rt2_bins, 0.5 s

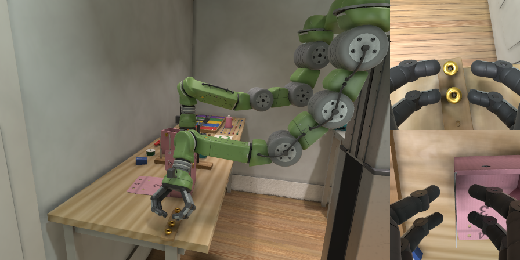R 584 -51 148, 0 1 -100, -2 100 1, 32, tips 19 -24 147, 18 24 146, -18 23 147, -18 -23 146. L 571 320 41, 11 60 -79, 98 -19 -1, 30, tips 19 23 130, 18 -23 130, -18 -23 130, -18 23 131. Base. Camera 403 958 487, 14 -96 -25, -99 -15 2

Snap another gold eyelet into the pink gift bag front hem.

0 128 129 111 127 128 128 190 128 128 128 128 128 128 128 128 128 128 128 128 128 128 116 127 128 128 194 128 128 128 128 128 128 128 128 128 128 128 128 128 128 128
